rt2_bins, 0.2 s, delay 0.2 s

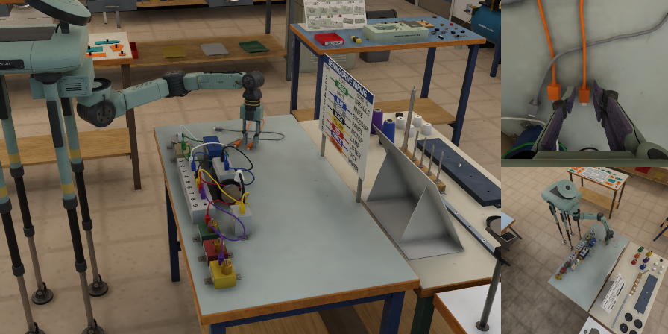R 815 -37 30, -4 -9 -99, 91 -41 0, 31. Base. Camera 463 -2081 1060, 15 86 -49, 99 -16 1

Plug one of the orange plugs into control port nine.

0 128 129 128 128 128 128 189 128 128 128
